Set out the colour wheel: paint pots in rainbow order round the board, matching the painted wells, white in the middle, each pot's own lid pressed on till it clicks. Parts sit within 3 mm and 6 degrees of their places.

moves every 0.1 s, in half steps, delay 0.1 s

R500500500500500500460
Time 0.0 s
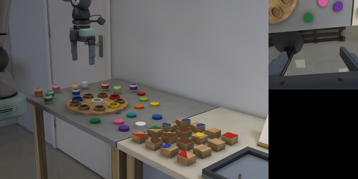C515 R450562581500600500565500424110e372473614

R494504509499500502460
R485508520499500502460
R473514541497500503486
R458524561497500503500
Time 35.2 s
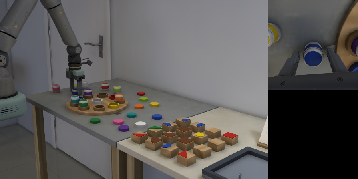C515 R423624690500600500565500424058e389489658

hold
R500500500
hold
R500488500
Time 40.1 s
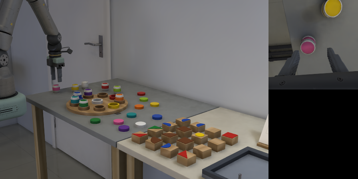C515 R393613711500600500565500424058e370483661

R494508509
hold
hold
hold
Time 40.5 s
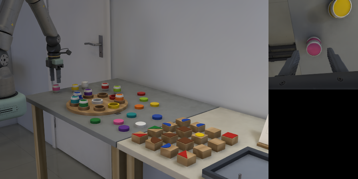C515 R392614713500600500565500424058e370484662

R501520498
R501538498
R500546500
R500542500
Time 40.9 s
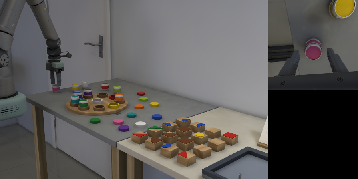C515 R392621712500600500565500424058e372487667

R500526500
hold
hold
R500500500500500500474
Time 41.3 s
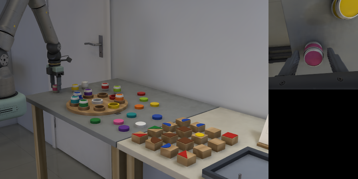C515 R392624712500600500565500424058e373489669

hold
hold
hold
R502494501
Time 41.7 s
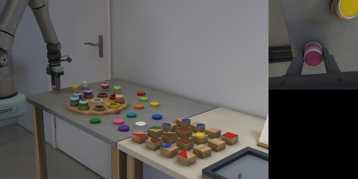C515 R392624712500600500565500424039e373489669

R502476501
R500454500500500500490
R506432496
R518420492
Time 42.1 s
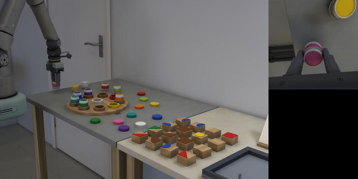C515 R393615712500600500565500424039e370484662

R544434477
R571460464
R589482456
R595494452
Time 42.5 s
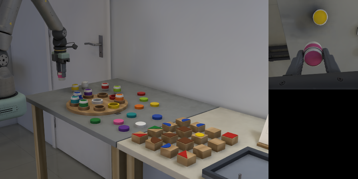C515 R407605705500600500565500424039e373480653

R596500450
R598502451
R597500453
R597500453
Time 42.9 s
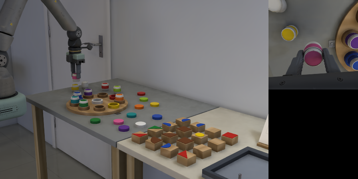C515 R429605694500600500565500424039e382482650

R597500453
R595502452
R592506453
R585512457
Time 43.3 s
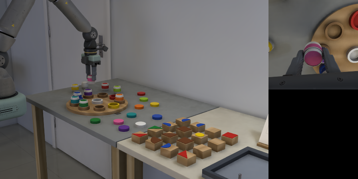C515 R447605685500600500565500424039e390485649

R565518468
R538518481
R518512492
R505504498
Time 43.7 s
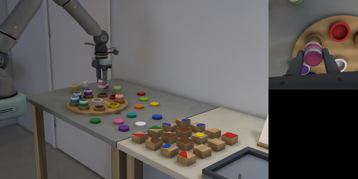C515 R460609679500600500565500424039e400490648

hold
hold
R498524499
R498546499
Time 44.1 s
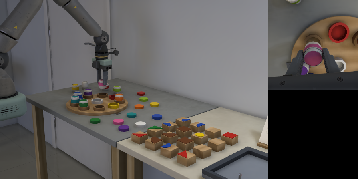C515 R460609679500600500565500424039e400490648

R500546500
R500532500
R498524499
R498520499
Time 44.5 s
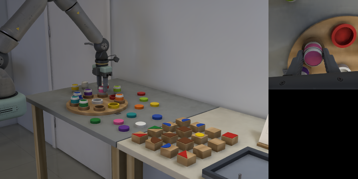C515 R460619678500600500565500424039e404494650

R500512500
hold
R500500500
hold
R500500500500500500519
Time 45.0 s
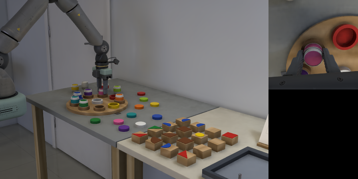C515 R460621678500600500565500424039e405495651

hold
hold
hold
R500496500
R500482500
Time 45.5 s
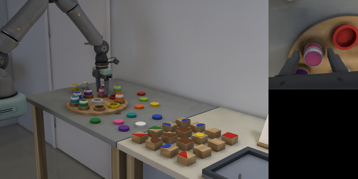C515 R460621678500600500565500424058e405495651

R499466502
R493454512
R485452526
R472468549
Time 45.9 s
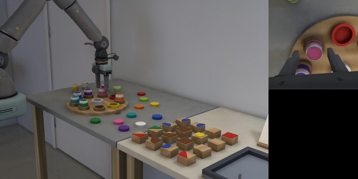C515 R458613680500600500565500424058e400491649

R458488571
R453498584
R452500586
R449502587e473508545
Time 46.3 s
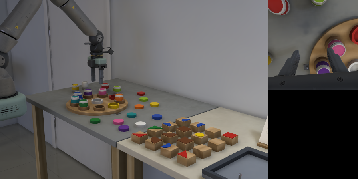C515 R451610694500600500565500424058e396491655

R449502587
R449500587
R450500586
R454508583
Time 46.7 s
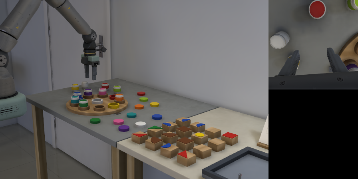C515 R438610716500600500565500424058e389494667

R459516574
R469520554
R480520533
R492512514
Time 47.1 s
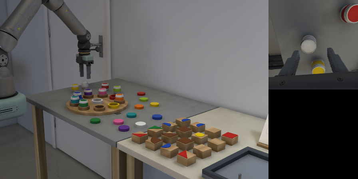C515 R430613730500600500565500424058e387499674

hold
R500500500
hold
R500504500
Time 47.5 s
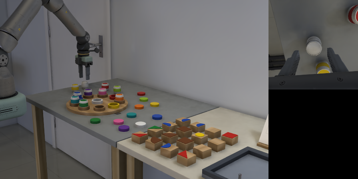C515 R429614731500600500565500424058e387499675

R503520499
R503536499
R503544499
R502542501
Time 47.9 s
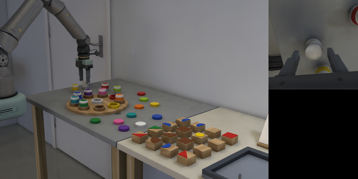C515 R430621731500600500565500424058e389502677

R500526500
hold
hold
R500500500500500500474
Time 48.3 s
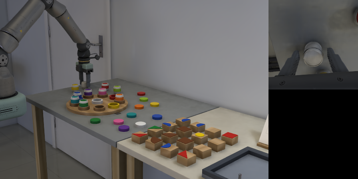C515 R430624731500600500565500424058e390504678

hold
hold
hold
R500496500
R500478500
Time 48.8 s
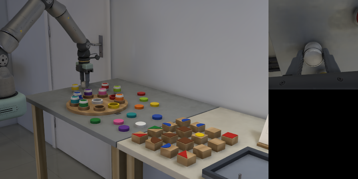C515 R430624731500600500565500424039e390504678

R500456500500500500490
R502434494
R506422485
R515432458
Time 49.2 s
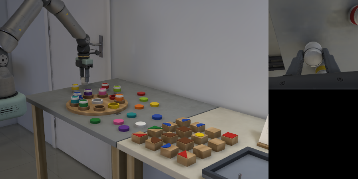C515 R430613730500600500565500424039e387497672

R521456431
R527478412
R531492402
R534500400
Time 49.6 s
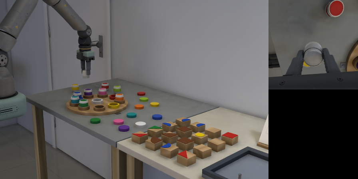C515 R435605714500600500565500424039e387489661

R533502401
R532500401
R532500401
R532498401
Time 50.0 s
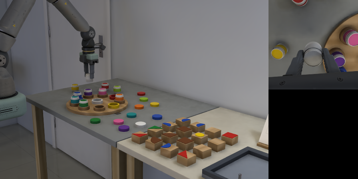C515 R443605692500600500565500424039e389485650

R531500402
R532500401
R534500401
R531504407
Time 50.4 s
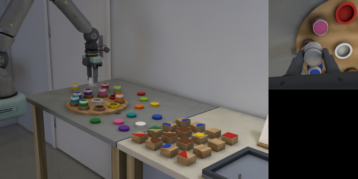C515 R450605670500600500565500424039e391483641

R526512414
R519518437
R514520460
R507512483
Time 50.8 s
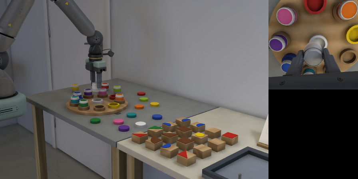C515 R455608653500600500565500424039e396484636

hold
hold
R500500500
R500504500
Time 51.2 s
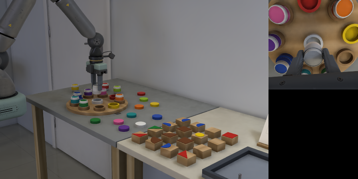C515 R455609652500600500565500424039e396484636

R500524500
R500544500
R500544500
R500532500
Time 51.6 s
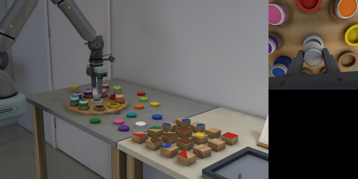C515 R455615652500600500565500424039e401487638

R500524500
R500520500
R500512500
hold
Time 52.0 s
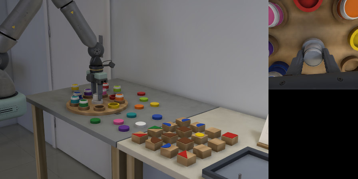C515 R455620652500600500565500424039e403489639

R500500500
hold
R500500500500500500519
hold
hold
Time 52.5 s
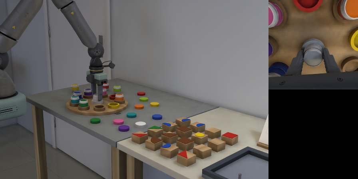C515 R455621652500600500565500424058e403489639

hold
R500498500
R500482500
R499464502
R493452512
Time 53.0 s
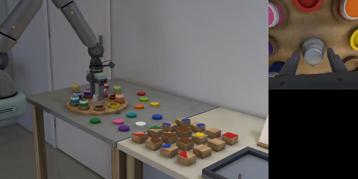C515 R455618652500600500565500424058e401487638

R485454526
R471470551
R457488573
R449498583
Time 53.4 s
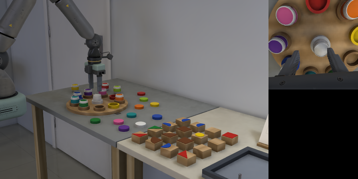C515 R451610660500600500565500424058e393484641

R448500585
R449500587
R449500589
R448500587
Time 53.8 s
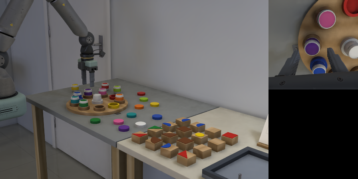C515 R439610680500600500565500424058e388484649

R448500587
R449500587
R449502587
R452510582
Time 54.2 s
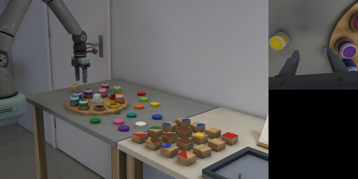C515 R429610697500600500565500424058e384485655

R457516573
R467520554
R480520533
R491512516
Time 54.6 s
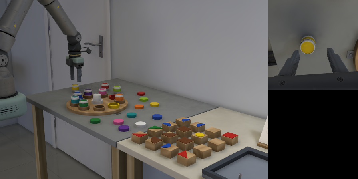C515 R420613712500600500565500424058e381488664

hold
hold
hold
R500520500
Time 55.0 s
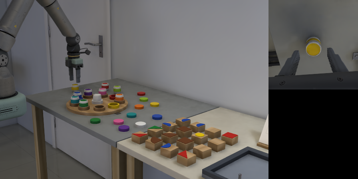C515 R418614714500600500565500424058e381489665

R500538500
R500546500
R499542497
R500526500
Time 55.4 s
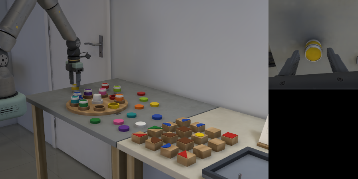C515 R418622714500600500565500424058e384494670

R500508500
hold
R500498500500500500474
hold
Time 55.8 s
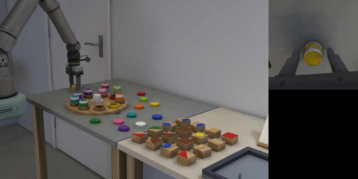C515 R418624714500600500565500424055e385494670

R500500500
hold
R500496500
R500478500
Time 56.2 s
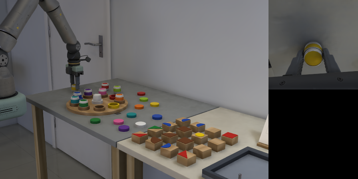C515 R418624714500600500565500424039e385494670

R501454498500500500490
R504432495
R510420485
R529434460
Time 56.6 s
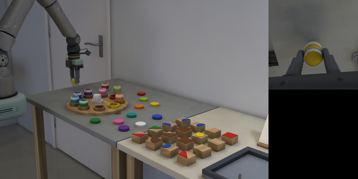C515 R420610713500600500565500424039e381487663

R547458437
R558482422
R562494417
R563500413
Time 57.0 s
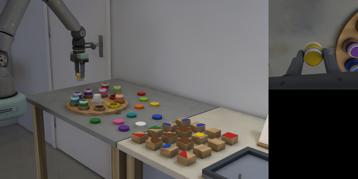C515 R429605699500600500565500424039e382484655

R563500413e520498471
R563500413
R563500413
R564500412
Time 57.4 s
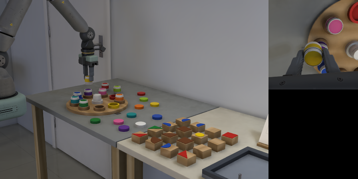C515 R446605677500600500565500424039e389483646

R563500413
R563500413
R563500413
R563500413
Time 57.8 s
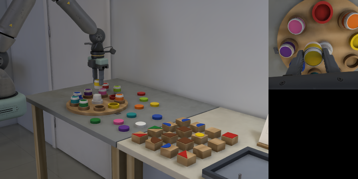C515 R460605658500600500565500424039e396485639

R562500415
R562506417
R554512425
R540518445
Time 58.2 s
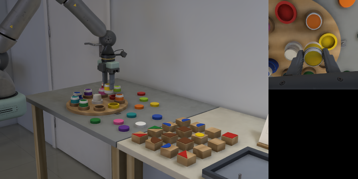C515 R473606640500600500565500424039e405489632

R525518465
R513512484
hold
hold
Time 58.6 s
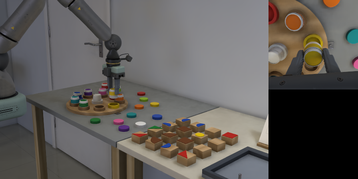C515 R476609635500600500565500424039e408491631

R499524502
R500546500
R500546500
R498532499
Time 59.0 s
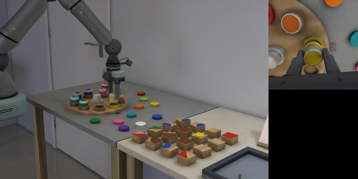C515 R476616635500600500565500424039e412494631

R500524500
R500520500
R500512500
hold
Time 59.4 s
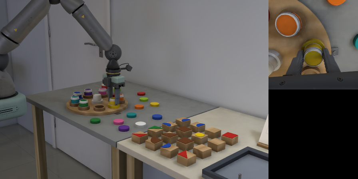C515 R476621635500600500565500424039e414496632

hold
R500500500500500500519
hold
hold
hold
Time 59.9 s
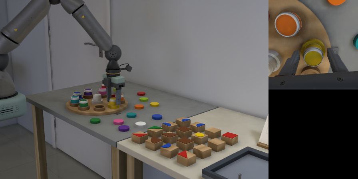C515 R476621635500600500565500424058e414496632

R500490500
R500472500
R499456508
R495450524
